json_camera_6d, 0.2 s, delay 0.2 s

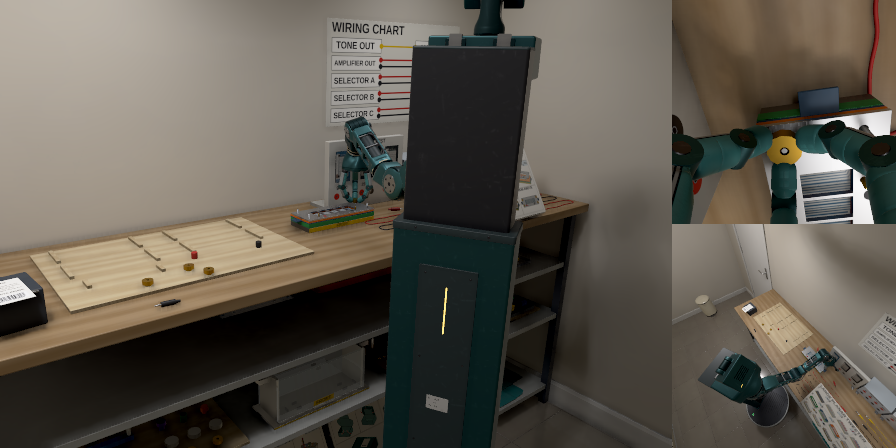R 62 -85 1798, -1 96 29, -2 29 -96, 19, tips 0 -18 151, 16 9 151, -14 8 150. Base. Camera 503, 2 -96 -29
{"arm": {"position": [0.062, -0.085, 1.798], "rotation": [1.000, 0.018, -0.013, -0.017, 0.287, -0.958], "gripper": 0.019, "thumb": [0.000, -0.018, 0.151], "index": [0.016, 0.009, 0.151], "middle": [-0.014, 0.008, 0.150]}, "base": [0.000, 0.000, 0.000]}

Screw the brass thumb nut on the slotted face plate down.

{"arm": {"position": [0.063, -0.085, 1.799], "rotation": [0.908, 0.139, -0.395, -0.418, 0.259, -0.871], "gripper": 0.017, "thumb": [0.000, 0.007, 0.135], "index": [-0.018, -0.010, 0.124], "middle": [0.019, -0.010, 0.124]}, "base": [0.000, 0.000, 0.000]}
